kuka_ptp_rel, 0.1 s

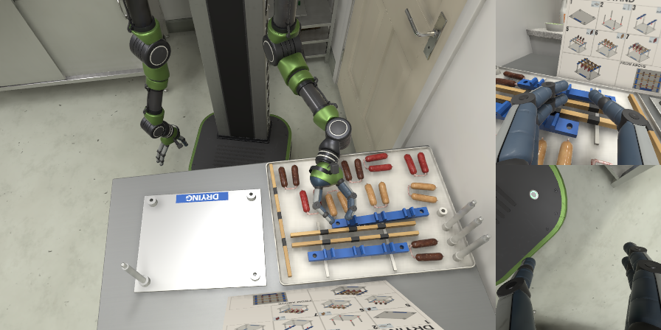R joints 38 -4 28 -1 -54 -1, 146 -272 412, 14 -10 -99, 81 -57 17, 126, tips 0 -75 146, 12 74 147, -12 74 147. L joints 34 -13 101 79 -53 14, 552 407 873, 90 38 -24, 39 -92 1, 30, tips 0 24 146, 12 -23 147, -12 -23 147. Torso joints 607. Base. Camera 957 282 1820, -48 -13 -87, -16 99 -6

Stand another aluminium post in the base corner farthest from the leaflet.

L: PTP_REL {A1 3.26, A2 0.95, A3 -0.77, A4 -0.13, A5 -1.00, A6 0.10}
L: GRIP(30.2)
